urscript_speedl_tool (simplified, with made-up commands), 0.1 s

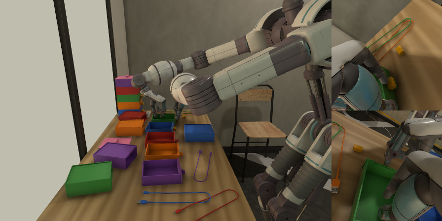R -57 455 1330, 1 100 1, 96 -1 -29, 6, tips 21 39 153, 23 77 155, 9 54 93. L 60 451 1296, -19 98 -2, 4 -1 -100, 23, tips 21 -29 153, 22 -90 156, 8 -54 93. Base. Camera 509, -1 31 95, 100 3 0

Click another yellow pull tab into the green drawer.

right: speedl(in_tool([-0.005, 0.002, -0.063, 0.01, 0.01, 0.67]), a=5)
right: rq_move(255)
right: set_thumb([0.008, 0.053, -0.020])
right: set_index([0.010, -0.048, -0.020])
right: set_middle([0.000, 0.000, 0.000])
left: speedl(in_tool([0.019, -0.046, -0.122, 0.00, 0.00, 0.00]), a=5)
left: rq_move(200)
left: set_thumb([0.000, 0.000, 0.000])
left: set_index([0.004, 0.027, -0.007])
left: set_middle([0.000, 0.000, 0.000])
set_base([0.000, 0.000, 0.00])
